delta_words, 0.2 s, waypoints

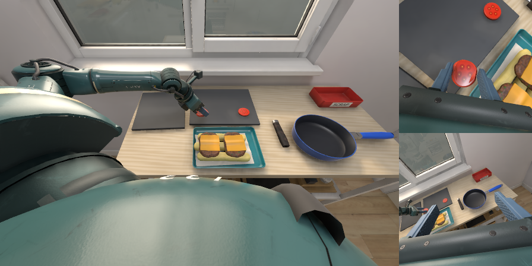R 403 -17 -2, 21 46 86, 96 5 -27, 110. L 12 427 460, 49 83 27, 49 -1 -87, 48. Base. Head 31 52. Camera 1368, 0 79 61, 100 0 0

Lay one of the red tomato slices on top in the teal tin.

R right 0 L right 8 up 24 near 49 cw 8 close 1 B500500500
